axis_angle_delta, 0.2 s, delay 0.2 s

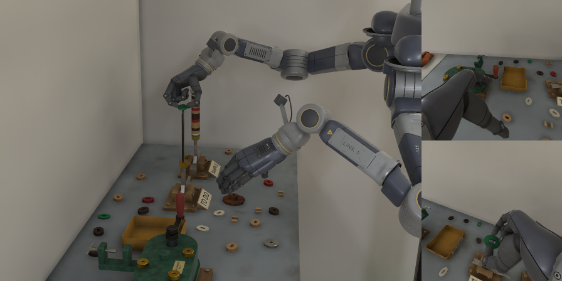R 656 -46 296, -3 50 -87, 100 6 0, 13, tips 17 26 108, 18 65 108, 6 44 66, -10 41 59, -21 41 53. L 453 249 220, 25 -43 -87, -87 -50 0, 96, tips 15 12 123, 21 -106 124, 4 -106 125, -13 -107 122, -28 -104 102. Base. Camera 369 1529 782, 12 -93 -34, -99 -13 1

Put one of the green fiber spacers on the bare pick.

right position: 0.0 -0.1 -3.3; rotation: -0.61 -0.23 -0.76 0.1; gripper: 0.0; thumb: 0.0 0.2 -0.2; index: 0.1 -0.5 -0.2; middle: 0.0 0.0 0.0; ring: 0.0 0.0 0.0; little: 0.0 0.0 0.1
left position: 0.0 0.0 0.0; middle: 0.0 0.0 0.0
base: 0.0 0.0 0.0
